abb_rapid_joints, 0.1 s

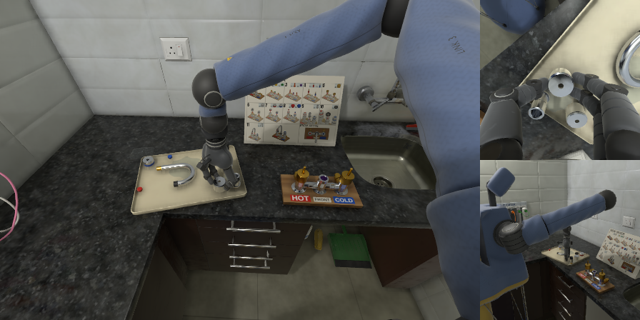R joints 109 19 -114 117 -66 8 141, 624 12 42, 0 0 -100, 70 71 0, 37, tips 0 -31 176, 15 30 178, -15 28 178. Torso joints 660. Base. Head -6 44. Camera 139 -12 619, 71 -7 -70, -10 -99 0
MoveAbsJ [109.1,18.6,-114.2,117.2,-66.0,8.1,141.0], vmax, fine, tool0;
g_MoveTo 37.3;
Set_thumb [0.0,-30.9,176.2];
Set_index [15.2,30.0,177.9];
Set_middle [-15.2,27.9,177.9];
Set_torso [659.5];
Set_base [0.0,0.0,0.0];
Set_head [-5.9,43.9];

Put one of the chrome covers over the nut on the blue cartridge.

MoveAbsJ [111.4,19.0,-113.1,117.8,-66.8,10.6,141.4], vmax, fine, tool0;
g_MoveTo 22.2;
Set_thumb [0.0,-13.8,171.2];
Set_index [15.2,16.0,173.9];
Set_middle [-15.2,15.0,174.0];
Set_head [-5.7,43.9];
